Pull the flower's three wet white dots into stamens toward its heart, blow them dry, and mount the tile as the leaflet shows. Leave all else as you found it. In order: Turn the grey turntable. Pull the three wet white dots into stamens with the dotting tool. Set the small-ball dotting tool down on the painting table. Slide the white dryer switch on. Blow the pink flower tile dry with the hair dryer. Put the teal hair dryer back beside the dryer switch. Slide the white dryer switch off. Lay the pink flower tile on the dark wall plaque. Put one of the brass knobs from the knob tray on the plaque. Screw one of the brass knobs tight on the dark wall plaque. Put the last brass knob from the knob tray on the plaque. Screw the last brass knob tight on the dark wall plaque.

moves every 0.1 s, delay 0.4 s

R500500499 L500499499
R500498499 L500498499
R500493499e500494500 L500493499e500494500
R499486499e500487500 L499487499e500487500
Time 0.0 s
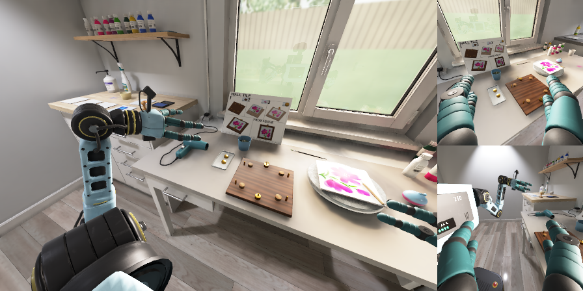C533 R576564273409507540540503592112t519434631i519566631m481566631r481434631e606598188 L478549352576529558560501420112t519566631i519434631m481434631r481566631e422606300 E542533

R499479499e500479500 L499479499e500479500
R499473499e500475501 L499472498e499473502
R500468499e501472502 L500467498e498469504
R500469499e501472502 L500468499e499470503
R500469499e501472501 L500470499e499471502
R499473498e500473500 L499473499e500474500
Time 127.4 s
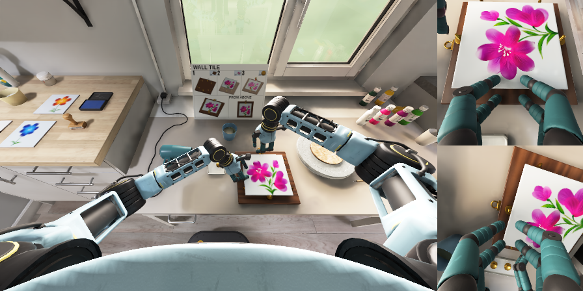C555 R546636342500600500527500404015t519484631i519516631m481516631r481484631e597575285 L526652318556583499499500400030t519523631i519477631m481477631r481523631e432604275 E500555

hold
hold
L498505499500500500500m500499501
R499499500
Lr500501501
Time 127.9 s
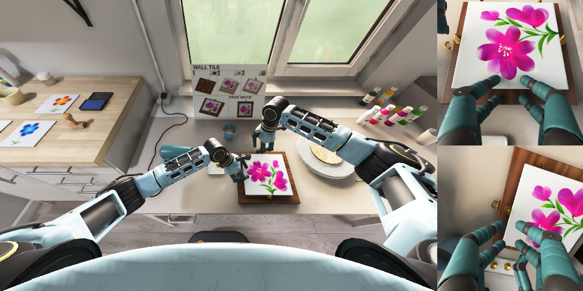C555 R547636342500600500527500404015t519484631i519516631m481516631r481484631e597575285 L526652318556583500500500400030t519523631i519477631m481477630r481523631e432603276 E500555

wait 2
R499500499t500491500i500509500m500509500r500491500 L499497499m500499501
L497487499
Ri500507500m500507500r500493500 L490473499m500499501r500501501
R497499499 L480460499
R489498497500501500500 L469455497r500499500
R478499494500502500500 L460457495500500501500m500501500
R464499492500504500500 L452467490500500503500m500501499
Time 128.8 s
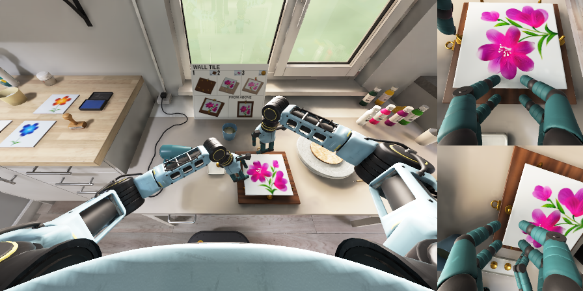C555 R546636342500600500527500404030t519477631i519523631m481523631r481477631e597575285 L526650318555583500500500400030t519523631i519477631m481477631r481524631e431603276 E500555

R452499490500506500500 L444478486500500505500
R445499489500508500500 L440488482499501506500
R442499488500508500500 L437492481499501507500
R442499488500508500500 L437494479499501507500
R443499487500508501500 L437495479499501507500
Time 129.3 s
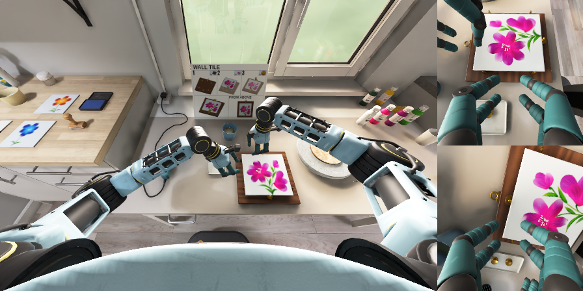C555 R539636341500600500524500403033t519476631i519524631m481524631r481476631e594575286 L512634316554584501500501400030t519523631i519477631m481477631r481523632e419600276 E500555

R445501488501508501500 L439496480499500507500e454473475
R446504488501508501500 L442496481499500507500
R452511490501508500500 L453496484500500506500
R459519491500508500500 L465497488500501505500
R469523492500507500500 L480499492
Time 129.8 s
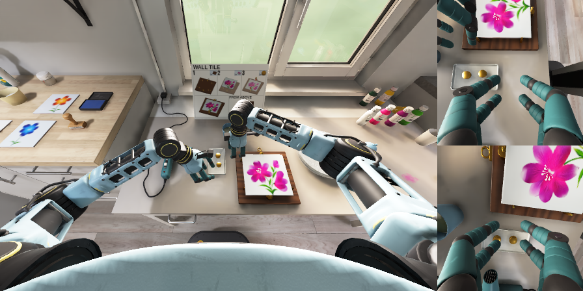C555 R515635336500600499512499401033t519475631i519524631m481524631r481476631e580579292 L486631309547588500500501400030t519523631i519477631m481477631r481523631e400594267 E500555

R478522494500505501500 L491499496
R488514496
R495507498501501501500
hold
hold
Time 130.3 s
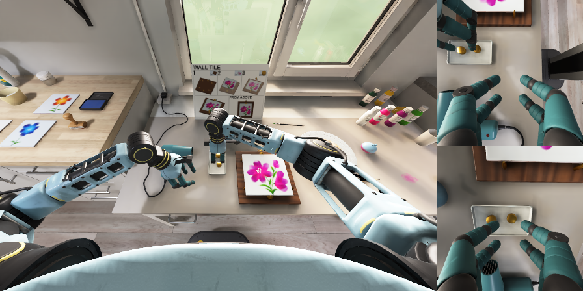C555 R497642333501600499501499400033t519475631i519525631m481525631r481476631e564582295 L470630304541591500499501400030t519523631i519477631m481477631r481523631e386584258 E500555

hold
hold
hold
R502499499
hold
hold
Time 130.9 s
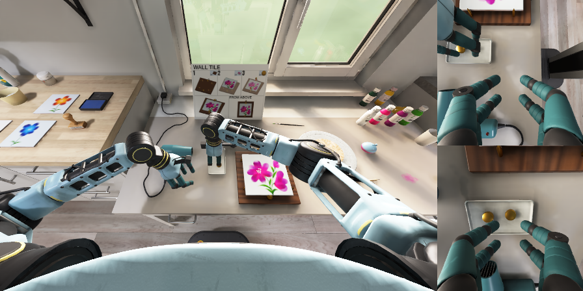C555 R495645332500600500500500400033t519475631i519525631m481525631r481476631e561584294 L469630303540592500499500400030t519523631i519477631m481477631r481523631e386583258 E500555

R502500499
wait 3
R501509499
R501518498
R501527498
R502528498
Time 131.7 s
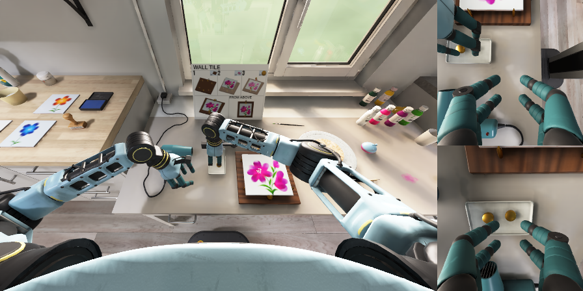C555 R495645332500600500500500400033t519475631i519525631m481525631r481476631e562584294 L469630303540592500499500400030t519523631i519477631m481477631r481523631e386583258 E500555

R501524499
R501519498
R501511499
R501505499
hold
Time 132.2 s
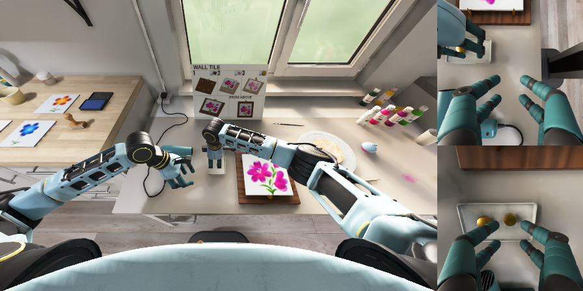C555 R496652332500600500500500400033t519475631i519525631m481525631r481476631e560586292 L469630303540592500499500400030t519523631i519477631m481477631r481523631e386583258 E500555

hold
Rt500505500i500495500m500494500r500505500
hold
Rt500505500i500495500r500505500
Rt500505500i500495500m500495500r500505500
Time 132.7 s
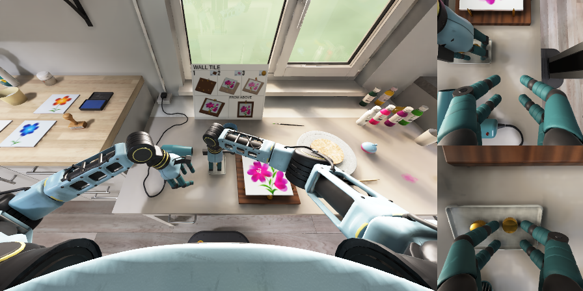C555 R496657332500600500500500400033t519475631i519524631m481525631r481476631e559588291 L469630303540592500499500400030t519523631i519477631m481477631r481523631e386583258 E500555

Rt500503499i500495498m500494498r500505498
Rt500509497i500485495m500485495r500514495
Rt500514494i500476490m500478490r500521491
Ri500478491m500483492
Rt500511496i500482493m500493497r500507497
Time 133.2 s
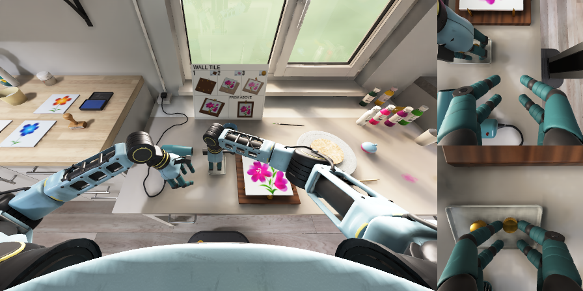C555 R496657332500600500500500400022t519482631i519519631m481518631r481482631e559588291 L469630303540592500499500400030t519523631i519477631m481477631r481523631e386583258 E500555

Rt500508498i500487496m500499500r500501500
Ri500488496
Rt500507498m500499500r500501500
Ri500489496m500499500r500501500
Rt500507498i500490497m500501500r500499500
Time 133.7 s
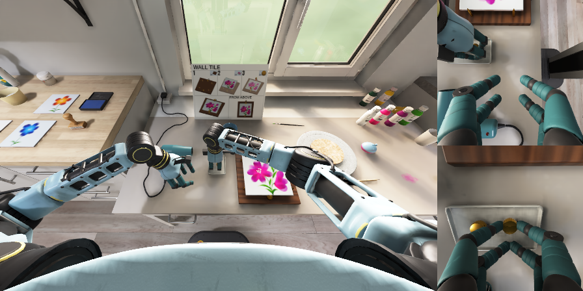C555 R496657332500600500500500400018t519483630i519517631m481506627r481494627e559588291 L469630303540592500499500400030t519523631i519477631m481477631r481523631e386583258 E500555

R501498499t500506498i500491497
R501491499m500502501r500499501
R501480499t500505499r500499501
R501466499e507487508
R503456500500498500500e510483510
R512452501500496500500i500492497
R523454504500494500500i500493498m500501500r500499500 L502500500
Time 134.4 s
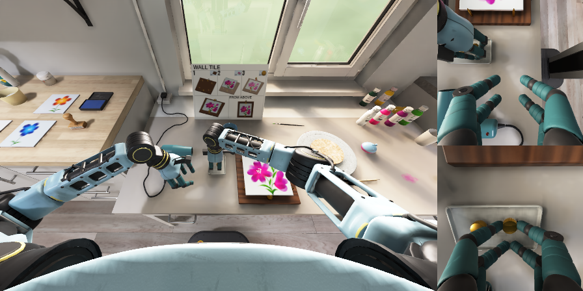C555 R496657332500600500500500400019t519483631i519518631m481508628r481492628e559588291 L469630303540592500499500400030t519523631i519477631m481477631r481523631e386583258 E500555

R539466507500493500500t500504498i500494498m500502500r500498500 L510501502500500499500
R552480510499492500500t500504499m500503501r500497501 L520503505500500498500
R561492512499492499500 L536507509500500497500
R565497512499491499500t500506498i500491497m500498499r500501499 L549509513500500495500
R565499512499491499500i500490497r500503499 L558511515500500494500
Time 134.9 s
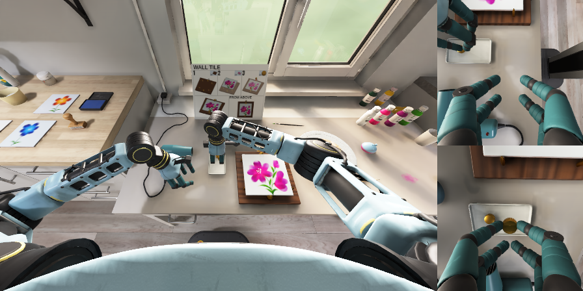C555 R499640332500600501503501400019t519482631i519518631m481509629r481491629e566582294 L469630303540591500499500400030t519523631i519477631m481477631r481523631e386583258 E500555

R564500512500491500500 L562511516500499494500
R563500511500492500500 L563511516500499494500
R559500510500492500500 L563511516501499494500
R549499508500494499500 L563511517501500493500
R535499506500495499500 L562512517501500493500
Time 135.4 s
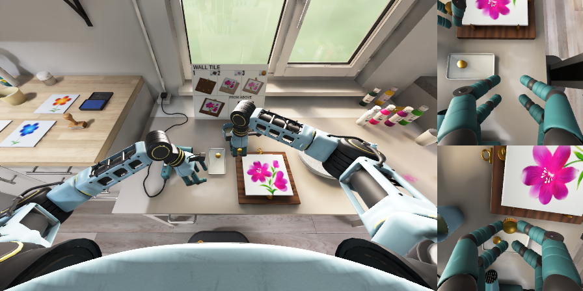C555 R522635337500600500515500401019t519483631i519518631m481509628r481490629e584578291 L484633308545589499499499400030t519523631i519477631m481477631r481523631e396592265 E500555

R520500503 L557517514501500494500
L549523511
R502499500t500505499i500491497r500499500 L536528506501499497500
L525530502
Rm500501501 L514526499
